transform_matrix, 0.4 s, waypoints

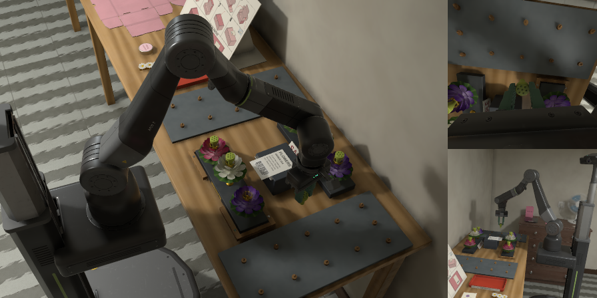R 538 -201 956, 0 0 -100, -96 -29 0, 25. Base. Camera 65 -868 2060, 23 61 -76, 94 -34 0
matrix: 0.291 -0.957 0.002 0.538 -0.957 -0.291 0.000 -0.201 0.001 -0.001 -1.000 0.956; gripper: 0.025
base: 0.000 0.000 0.000

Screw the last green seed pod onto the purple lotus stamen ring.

matrix: 0.749 -0.663 -0.002 0.454 -0.663 -0.749 0.001 -0.146 -0.003 0.000 -1.000 0.972; gripper: 0.013
